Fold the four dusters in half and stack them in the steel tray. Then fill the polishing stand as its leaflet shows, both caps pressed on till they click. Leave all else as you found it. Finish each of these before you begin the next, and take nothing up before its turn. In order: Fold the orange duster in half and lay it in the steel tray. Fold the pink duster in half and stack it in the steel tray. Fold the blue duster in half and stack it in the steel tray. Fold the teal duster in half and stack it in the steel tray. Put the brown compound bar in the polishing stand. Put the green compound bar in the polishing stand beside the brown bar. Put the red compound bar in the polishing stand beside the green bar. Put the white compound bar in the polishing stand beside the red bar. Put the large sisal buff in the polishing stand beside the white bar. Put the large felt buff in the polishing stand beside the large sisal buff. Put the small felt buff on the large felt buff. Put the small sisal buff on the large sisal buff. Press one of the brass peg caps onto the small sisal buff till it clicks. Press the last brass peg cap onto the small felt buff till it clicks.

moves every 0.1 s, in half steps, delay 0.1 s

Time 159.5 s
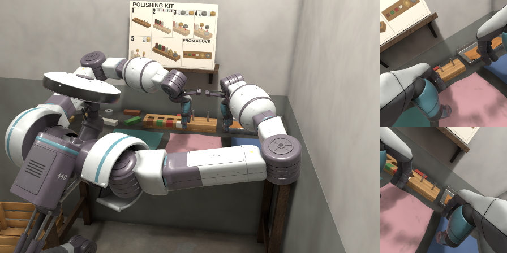C525 R546667615504600500512500599046t521525653i530591655m505591655e574631481 L500667620507600500489501401046t521475653i530409654m506409654e396614653

R462532483499498506500 L462532483499500506500
R467542485 L469542486499500506500e491506504
R472554488 L472552488499500506500e490484497
R479558489501500503500 L479556489500500504500e495486497
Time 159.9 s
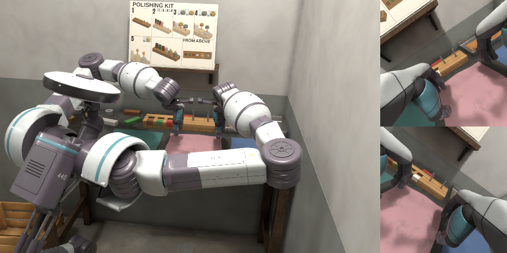C525 R538675611502600499511501599046t521525653i530591655m505591655e574633478 L492675616503600500488501401046t521475653i530409654m506409654e393616654

R482554491 L482554491e503504499
R488542494 L489544495499500502500e505516503
R492532498499500502500 L492532498499500502500e504520505
R498516499 L496514500
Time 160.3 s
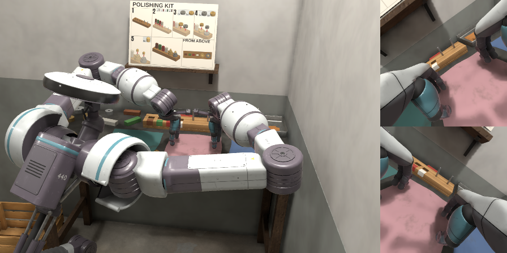C525 R534685610501600500511500599046t521525653i530591655m505591655e574636477 L488686615501600500488500401046t521475653i530409654m506409654e392616654

hold
hold
hold
R499504502 L502504501
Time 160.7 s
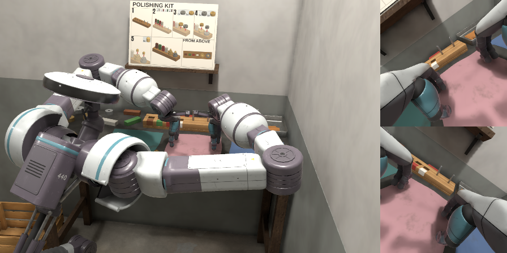C525 R534686609500600499511501599046t521525653i530591655m505591655e574637477 L488687615501600500488500401046t521475653i530409654m506409654e392617655

R499508502 L502506501499498502500
R499508502 L500506500
R499506502502502501500 L500506500
R499506502 L500506500
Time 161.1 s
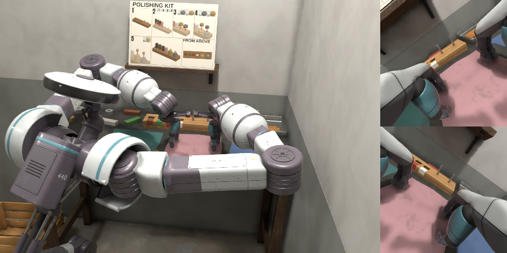C525 R534688610500600499511501599046t521525653i530591655m505591655e574637477 L488688615500600500489500401046t521475653i530409654m506409654e393618655

R500508500501500498500 L500506500
hold
hold
hold
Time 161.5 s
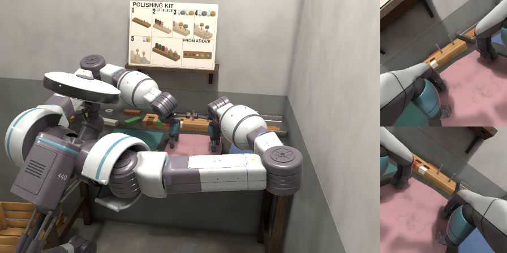C525 R534689610500600500511500599046t521525653i530591655m505591655e574638477 L488689615500600500489500401046t521475653i530409654m506409654e393619655

R500502500 L500502500
R501506503 L500506500
R501508503 L500508500
R500508500 L500508500
R501510498m500501500
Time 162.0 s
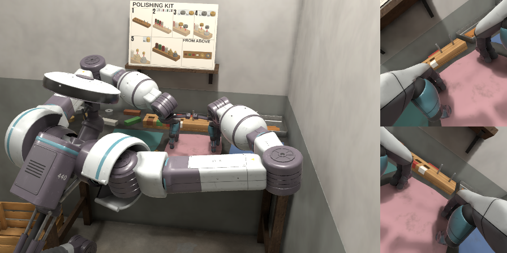C525 R534690610501600500511500599045t521525653i530590655m505591655e574638477 L488689615500600500489500401046t521475653i530409654m506409654e393619655

R500510500i500501500 L502510501t501500501
L502508501
Ri501501499 Lm500499501
Li500500501
hold
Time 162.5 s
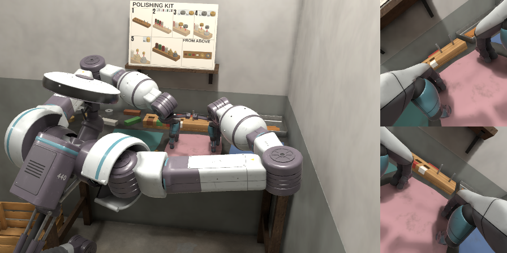C525 R534690610501600501511499599045t521525653i529591655m505591655e574638477 L488689615500600500489500401046t521475653i530409654m506409654e393619655

Rm501501500
Ri500500501
Li501500500
Lt502501500m501500500
hold
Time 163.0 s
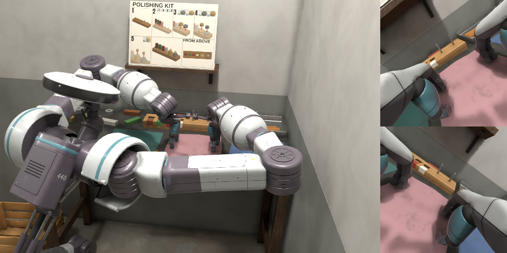C525 R534690610501600500511500599046t521525653i530591655m506591654e574638477 L488689615500600500489500401046t521475654i530409655m506409655e393619655

hold
R500512500500500500500i499500500
R500512500502500501500m499500500
hold
R502510501i500501500 Li500500499m499500500
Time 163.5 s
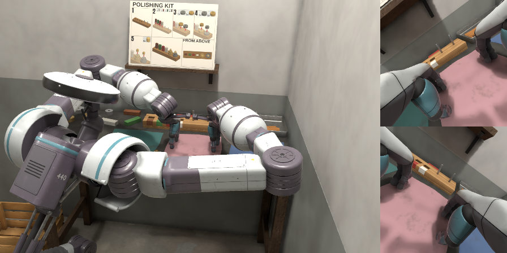C525 R534690610501600501511499599046t521525653i529591655m506592654e574638477 L488689615500600500489500401046t521475653i530409655m506409655e393619655

hold
Rt502499501
hold
Lt502501500
Li500500501
hold
R502510501500500500500
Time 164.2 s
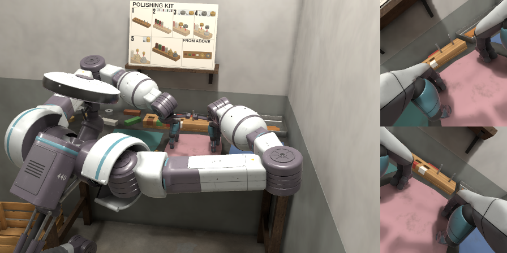C525 R534690610500600501511499599046t521525654i529592655m505592654e574638477 L488689615500600500489500401046t521475653i530409654m506409654e393619655

Rt502498500
L502508501499500502500t503501500
Ri500499500 Li499499500
R500510500
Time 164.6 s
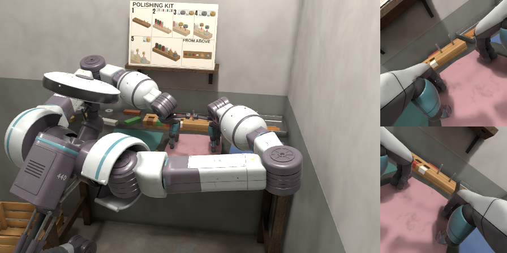C525 R534690610500600500511500599046t521525653i529591655m505591654e574638477 L488689615500600500489500401046t521475653i530410655m506409655e393619655

Ri501500500 L500510500t501500500
Rm501500500 Li500498500
Lm501500500
Lt500500501
hold
Ri500499500
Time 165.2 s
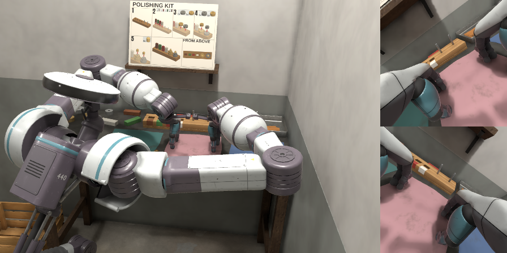C525 R534690610501600501511499599046t521525653i530591655m506591654e574638477 L488689615500600500489500401046t523475653i530409654m506409654e393619655

R500512500499500502500 Lt499500500
R500510500497500501500m499500501
L501508503
Lt499501500
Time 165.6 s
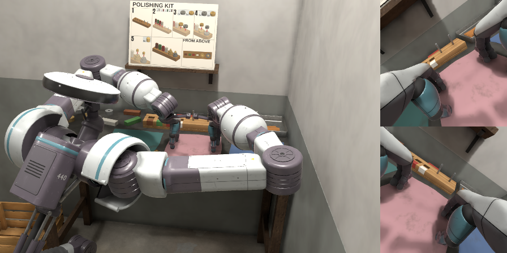C525 R534690610500600500511500599047t522524653i530591655m506591654e574638477 L488689615500600500489499401046t523475653i530409654m506409654e393619655

R500512500 Lt498500500
hold
Rt500500501 L500510500
Rt500501500m500501500
Lm499500500
Lt498501500
hold
R501512498t499504500i500496500m500497500 Lt499497500i500503500m500504500
R500510496t499506500i500495500m500495500 L498508499t499495500i500504500m500505500
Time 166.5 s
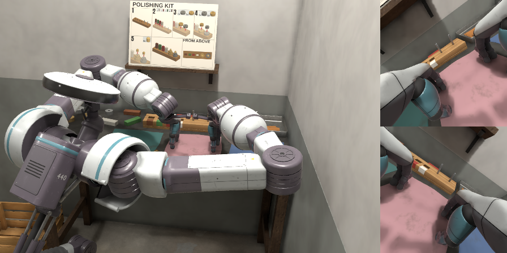C525 R534690610500600500511500599046t522524653i530591655m506591654e574638477 L488689615500600500489500401046t522475653i530409654m505408654e393619655

R501510494 L499508497
R501512494t500506500i500499500m500495500 L500510496t499495500i500505500m500505500
R499512493t500506499m500495500 L500510496t499495500i500505500m500505500
R499510493t500506499m500495500 L498508495t499495500m500505500
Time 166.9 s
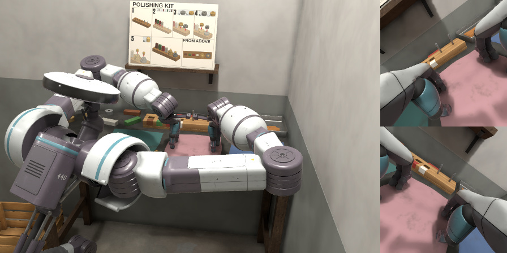C525 R534690610500600500511500599041t522528654i530592655m506586654e574638476 L488689614500600499489499401039t522472654i530412655m505412655e394619655

R501510494t500505500m500495500 L498510495t499495500i500505500m500506500
R501510494i500497499m500495500 L500510496t499494500i500505500m500506500
R499512493t499503500i500497499m500495500 L500508496i500505500m500506500
R499510493t499504500m500495500 L499510493t499494500i500506500m500501500
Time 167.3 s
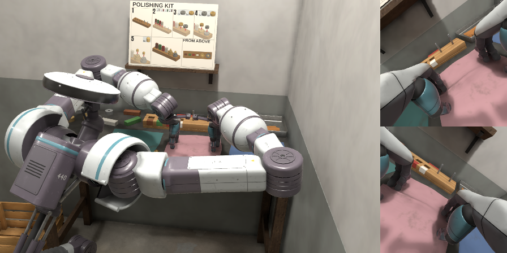C525 R534690608500600501511499599033t522534653i530595655m506580655e574638475 L488689613500600499489499401031t523468654i530417655m505417655e394619655

R501510494m500498500 L498508495t499493500i500506500
R501512494t500503500m500499499 L498508495t499494499i500506499
R501512494t500504500 L500510496t499492499i500508499
Rt500504500 L501510498499500502500t499492499i500503499
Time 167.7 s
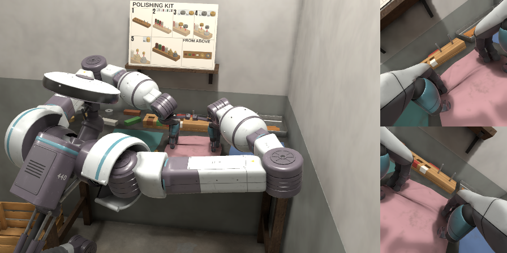C525 R534690608501600501511499599028t521538653i530592654m506580655e574638474 L487689612500600500489500401023t523463654i530421655m505418655e395619655

R501510498i500501500 L500508500
Rt500503500 Lt500494499
Rt500503500m500501500 Lt500495500
Li500502500
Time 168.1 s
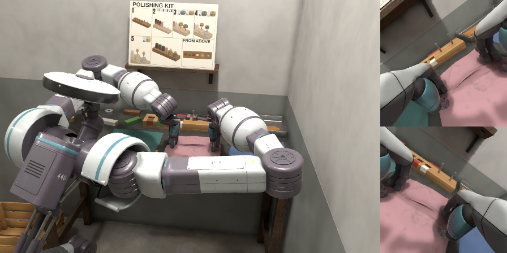C525 R534690607500600499511501599024t521541653i530593654m506579654e574638474 L487689611499600499489499401016t521456653i530421655m505418655e395619655

Rt500504500 L500508500t500497500
Rt500504500 L500510500t500495500
Rt500505499
Rt500506499 Lt500494499
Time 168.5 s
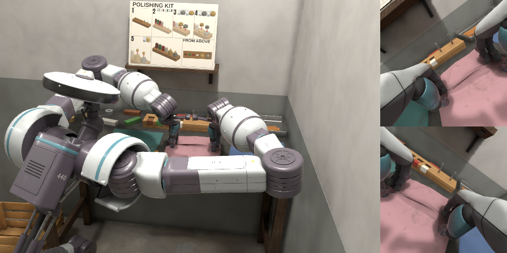C525 R533690606500600499511501599023t521543654i530593654m506580654e574638474 L487689611499600500489500401013t521453654i530421655m505418655e395619655

Lt500493499i500502499
Lt500493498i500506498m501503499
Rt500506499 Lt501488496i500511497m501505498
Lt502481492i500516495m501507497
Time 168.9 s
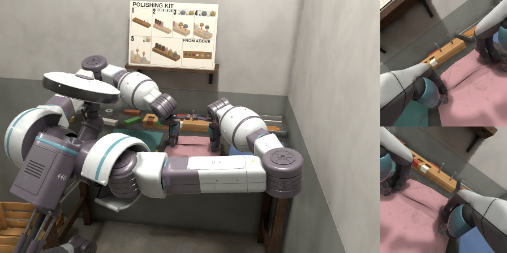C525 R533690606500600499511501599023t521543654i530593654m506580654e574638474 L487689611499600500489500401007t521448653i530422655m506419655e395619655

Lt502480492i500514496m500506498
Rt500507499 Lt502483493
hold
Lm500503499
Rt500508498 Li499511496
Rt500509498
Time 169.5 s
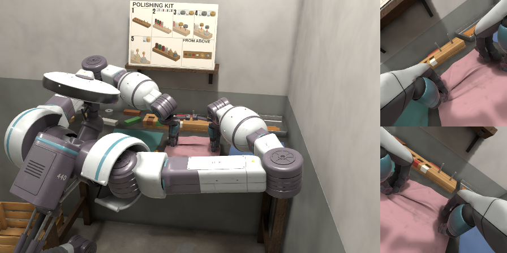C525 R533689606500600499511501599022t521544655i530593654m506580654e574638474 L487689611499600499489499401000t522443652i530427654m506425653e395620655

R503510504 L501506503t502483493
hold
Rt500507499 L501506503
Rt500509499
Rt501510497i500496500m500498500
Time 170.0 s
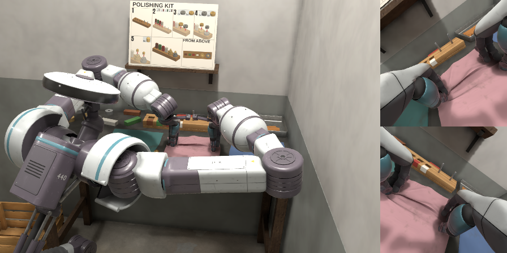C525 R534689606500600499511501599019t521547654i530593654m506580654e574638474 L487689611499600499489499401000t522443652i530427654m506425653e395620655

Rt501518494i500491499m500496499
Rt502524490i500486498m500493498
Rm500494498
Ri500490498m500495498
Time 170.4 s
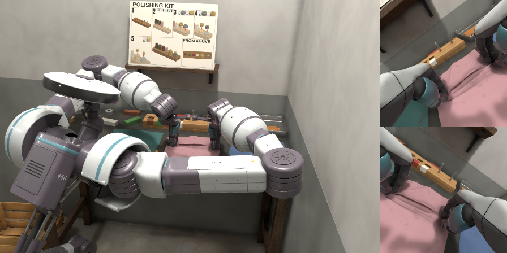C525 R534690607500600500511500599000t522563650i530587654m506576653e574638474 L487689611499600499489499401000t522443652i530427654m506425653e395620655

Rt500507497
Rm501495498
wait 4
R501502498 L501502503
R501498498 L501498503
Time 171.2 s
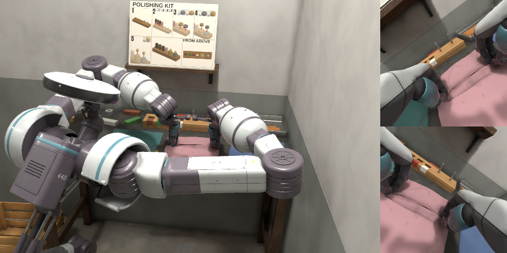C525 R534690607500600500511500599000t524567648i530584654m506576653e574638474 L487689611499600499489499401000t522443652i530427654m506425653e395620655

R500492500 L501494503
R498486499 L500488500t502484493
R499482497 L500482500501500498500
R499480497 L501480503
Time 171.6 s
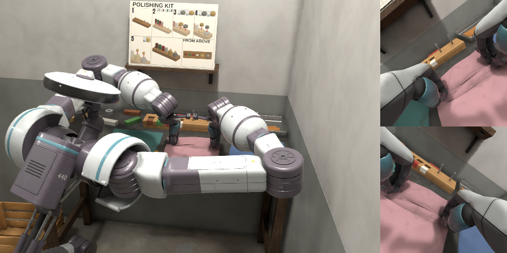C525 R534688607500600499511501599000t524567648i530583653m506575653e574637474 L488688611499600499489499401000t521440650i530429653m506425653e395619654

R498480499t500507497 L501482503
R500482500 L499486502
R500488500 L500490500
R500492500m500495499 L502492501
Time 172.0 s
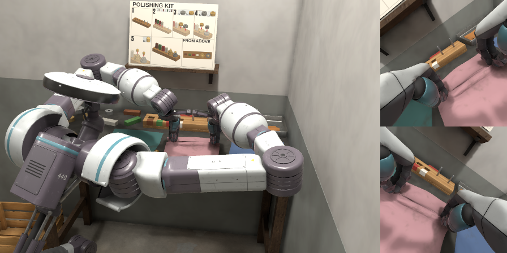C525 R533684606500600500511500599000t523567648i530583653m506575653e574636474 L488684612500600500489499401000t521440650i530428654m506425653e394617654

R500496500 L502496501500502500500
hold
R500500500t500508496i499493498m500495498 L500500500
hold
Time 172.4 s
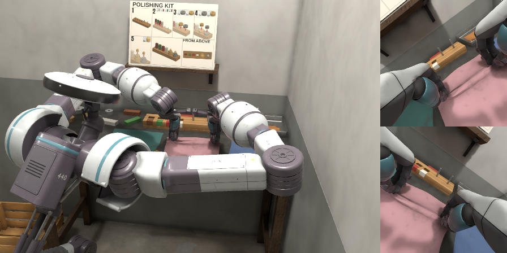C525 R533683606500600499511501599000t523566649i530583653m506575654e574636474 L488683612500600499488499401000t521440650i530428654m506425653e394617654

hold
R500496500 L500496500
R500490500 L500490500e497486496
R500484500 L500482500
R501478498 L500478500
R501474498 L501476503
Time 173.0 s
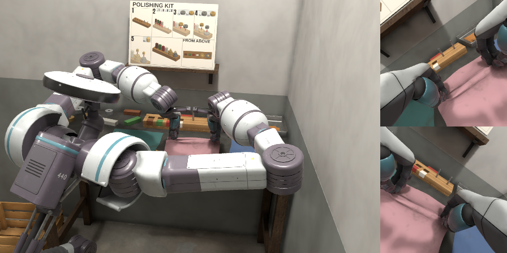C525 R533681606500600499511501599000t523566649i529583653m506575654e574634474 L488681612500600500488500401000t521440650i530428654m506425653e393614654

R500470500e501498498 L501470503
R500470500 L502468501501500498500
R502470501500500500500 L502470501
R502468501 L502468501
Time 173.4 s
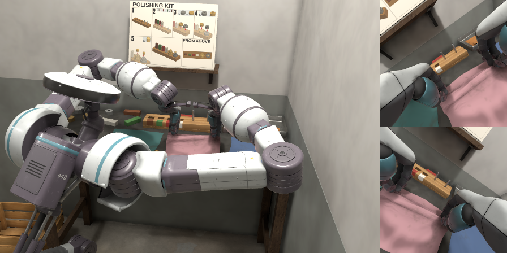C525 R534675606500600499511501599000t523566649i529583653m506575654e573633474 L488675612500600500488500401000t521440650i530428654m506425653e392612653

R501470498 L502470501
R501470498502500501500 L504470502502498501500e500476491
R502470501503500499500 L504470502503498499500
R503468499503500499500 L504468502504500497500
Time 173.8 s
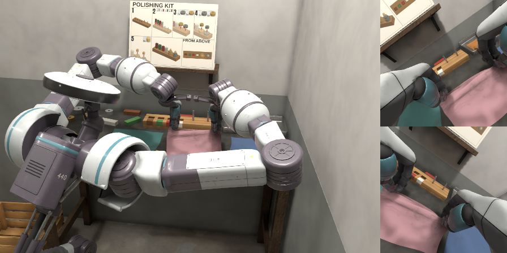C525 R534668606500600500511500599000t523566649i529583653m506575654e573631474 L489668613500600500489500401000t521440650i530428654m506425653e392608652

R503470499503500499500 L502470501504500497500
R504470500504500500500e500502496 L504470502504500500500
R506470501505500498500 L506470501504500500500
R507470499 L509470500504500497500
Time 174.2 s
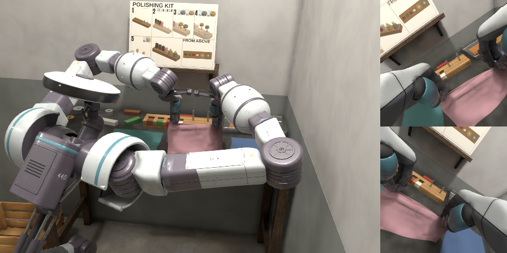C525 R534661606501600503511497599000t523566649i529583653m506575654e573630473 L489661613502600503489503401000t521440650i530428654m506425653e391605650

R506470501503500499500 L506470501504500497500
R506470501504500500500 L505470503505500498500
R508470502505500498500 L506470501
R509470500505500498500 L509470500504500497500e501480489
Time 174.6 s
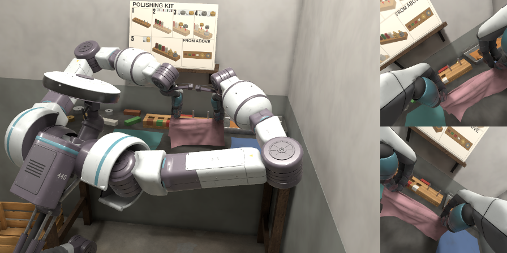C525 R536655606501600506511494599000t523566649i529583653m506575654e572629472 L491655614503600506489507401000t521440650i530428654m506425653e392601649

R508470502 L509470500504500497500e502478487
R508472502503500499500 L508474502503500499500e500482491
R508476502503500499500 L506476501503500499500
R506484501503500499500 L506482501503500499500
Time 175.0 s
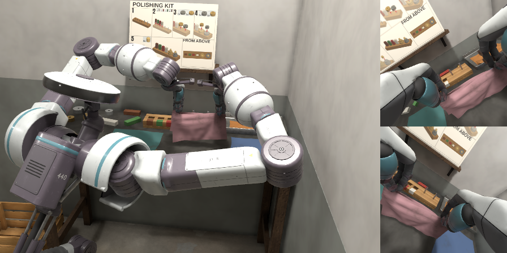C525 R538648607502600509511491599000t523566649i529583653m506575654e572627472 L493648614504600509489509401000t521440650i530428654m506425653e392597646

R504490500 L504488500503500499500
R502494501
hold
hold
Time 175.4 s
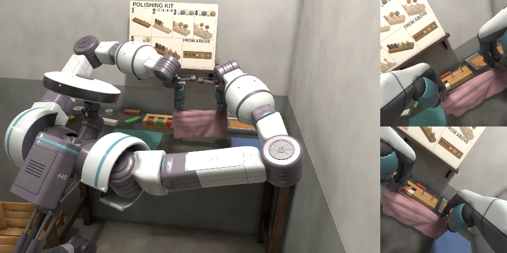C525 R539646607503599510511490599000t523566649i529583653m506575654e572627472 L494645614505599510489511401000t521440650i530428654m506425653e393596645

hold
hold
hold
hold
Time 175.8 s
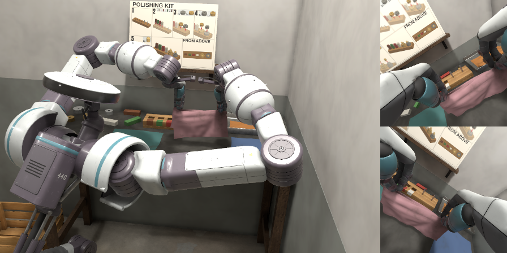C525 R539646607503599510511490599000t523566649i529583653m506575654e572627472 L494646614505599510489511401000t521440650i530428654m506425653e393596645

hold
hold
hold
hold
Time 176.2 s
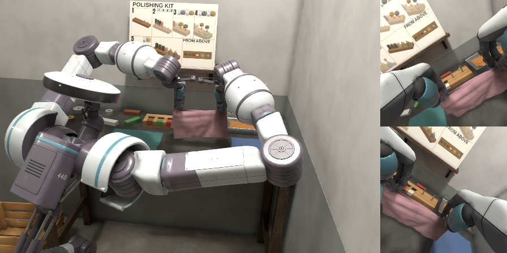C525 R539646607503599510511490599000t523566649i529583653m506575654e572627472 L494646614505599510489511401000t521440650i530428654m506425653e393596645

hold
hold
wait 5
R501500507 L502500505
R502500514 L503500513
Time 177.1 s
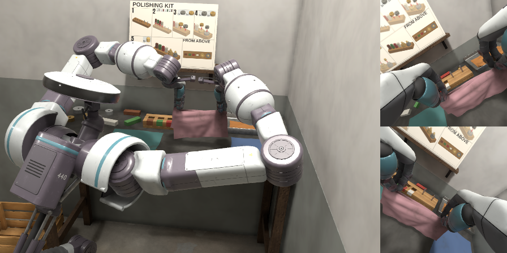C525 R539646607503599510511490599000t523566649i529583653m506575654e572627472 L494646614505599510489511401000t521440650i530428654m506425653e393596645

R504502522 L502500521
R503504529 L501502528
R503508533 L503502533499500502500
R504510536499500502500e503500533 L504502536
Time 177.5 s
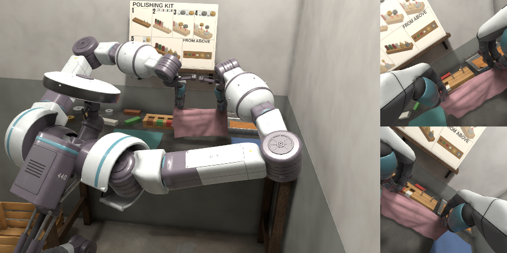C525 R540646612503599510511490599000t523566649i529583653m506575654e572625476 L494646619504599510489511401000t521440650i530428654m506425653e391597646

R505512534 L505502534497500501500
R503512533 L504502531
R502514530 L503502529
R503514529 L501504528500500500500
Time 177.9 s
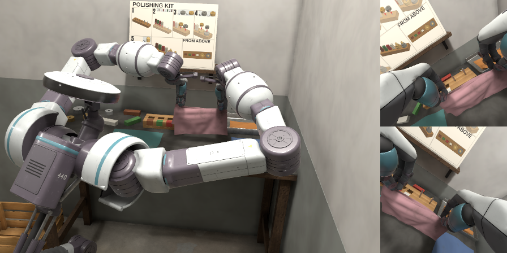C525 R540649620502600509511491599000t523566649i529583653m506575654e572625482 L495646626503600509489509401000t521440650i530428654m506425653e389599648

R503520524500500500500 L502508526e491506504
R503524524 L503512524e494506504
R503530524 L502514523e493508505
R502532523 L502520521e495510506
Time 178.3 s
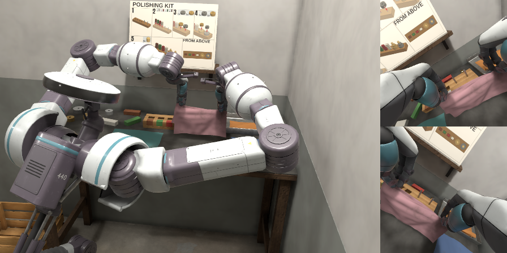C525 R541653625502600509511491599000t523566649i529583653m506575654e573625487 L496648632503600508489509401000t521440650i530428654m506425653e387601649

R502534519 L502522519
R503532513 L501524512
R502528501 L499524502
R498520490 L498524490
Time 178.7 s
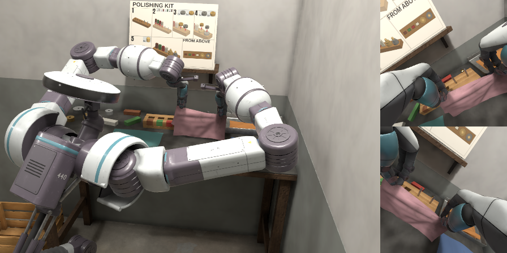C525 R542661629502600509511491599000t523566649i529583653m506575654e573626490 L496653635503600508489509401000t521440650i530428654m506425653e386603651

R498516479 L498524479
R498516470e503518472 L498524470
R498518470 L498524470
R499520472499500502500 L497526471499500502500e514504498
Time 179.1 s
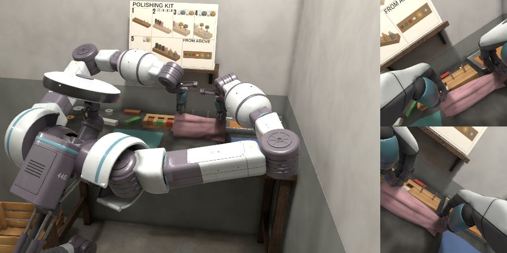C525 R541664624502600509511491599000t523566649i529583653m506575654e573629486 L496658630503600509489509401000t521440650i530428654m506425653e388606652

R498518474 L498526474e512502499
R498518474 L497526476e515502497
R497520476 L498526477
R498520477 L498526477
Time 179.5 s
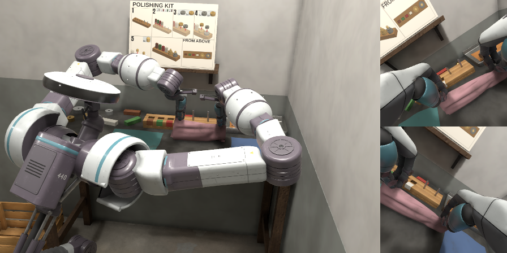C525 R540668618501600509511491599000t523566649i529583653m506575654e574631480 L495664625503600508489509401000t521440650i530428654m506425653e391607651

R498522477 L498528477
R498522477 L498528477
R498520477 L498528477
R497520476 L497526476
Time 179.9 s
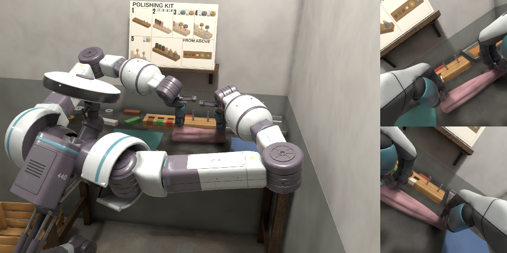C525 R540673613501600509511491599000t523566649i529583653m506575654e574634474 L495670620503600508489509401000t521440650i530428654m506425653e394609651

R497520476 L497526476
R497522476 L497526476
R498522477 L498526474e517506498
R498522474 L498526474e517506498
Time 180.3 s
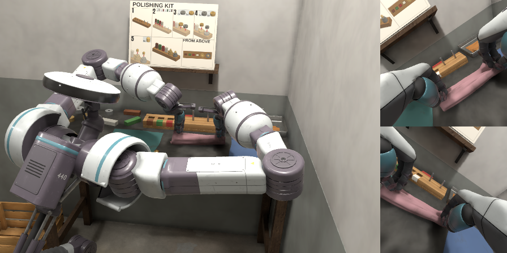C525 R539678608501600509511491599000t523566649i529583653m506575654e573636469 L494676614503600508489508401000t521440650i530428654m506425653e398612651

R498520474 L498524474e520508497
R498520474 L498524474e520508497
R498520474 L498524474e521506495
R498520474 L498524474e519490489
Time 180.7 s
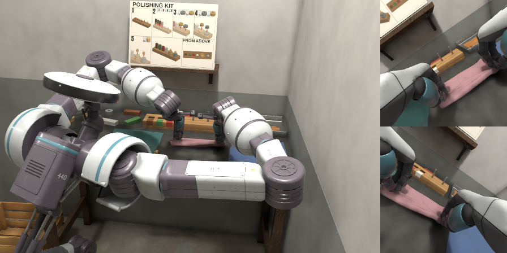C525 R539682602501600509511491599000t523566649i529583653m506575654e572639463 L493681608503600508489508401000t521440650i530428654m506425653e402613651

R498516474 L498520474e517474484
R498514477 L497516476e514474485
R498512481 L498512483e512486490
R499510488 L498508490
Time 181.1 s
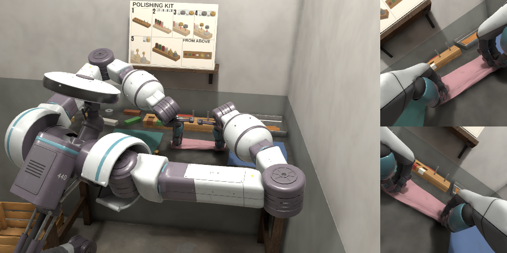C525 R538685597501600509511491599000t523566649i529583653m506575654e571642458 L493685603503600508489509401000t521440650i530428654m506425653e406610648

L500504496
hold
R500498500
hold
